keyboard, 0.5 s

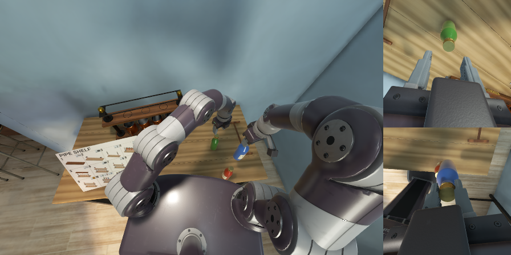R 249 558 282, -4 99 11, 94 0 35, 27. L 162 708 442, 0 100 0, -85 0 -52, 52. Base. Camera 957, 0 84 54, 100 0 0

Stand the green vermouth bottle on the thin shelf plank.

R> a1 x12 L> a2 f15 s1
